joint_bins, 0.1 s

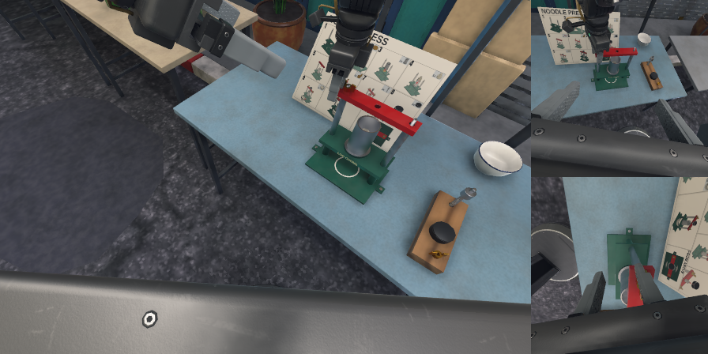R joints 117 6 -129 77 -61 34 -86, 609 -136 280, -1 0 -100, 91 -41 0, 44. L joints 121 36 -70 138 -62 5 -30, 401 42 512, 38 -67 -64, -86 -50 1, 110. Torso joints 709. Base. Camera 118 5 670, 52 3 -85, 6 -100 0

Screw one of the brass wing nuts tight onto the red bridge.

126 132 133 126 121 125 113 101 128 128 128 128 128 128 128 255 128 128 128 128
